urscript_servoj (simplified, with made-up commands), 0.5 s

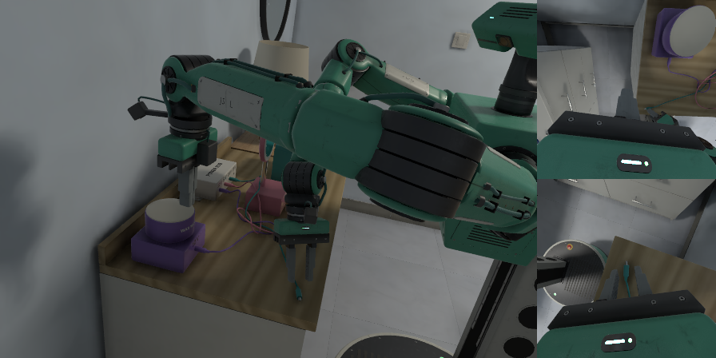R joints 112 -16 -122 88 -45 37 136, 413 257 54, -18 33 -93, 86 51 1, 30. L joints 124 53 -119 89 109 -90 24, 620 389 251, 0 0 -100, -11 -99 0, 0. Torso joints 524. Base. Camera 349 959 588, 20 -89 -41, -96 -27 12
right: servoj([1.9470, -0.2827, -2.1325, 1.5375, -0.7926, 0.6470, 2.3820])
right: rq_move(186)
left: servoj([2.1641, 0.9233, -2.0782, 1.5512, 1.9060, -1.5633, 0.4268])
left: rq_move(255)
set_torso([0.524])
set_base([0.000, 0.000, 0.0000])

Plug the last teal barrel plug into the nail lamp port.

right: servoj([1.9145, -0.2876, -2.1421, 1.5343, -0.8291, 0.6371, 2.3918])
left: servoj([2.1633, 0.9222, -2.0782, 1.5494, 1.9064, -1.5634, 0.4261])
set_base([0.000, 0.000, 0.0002])
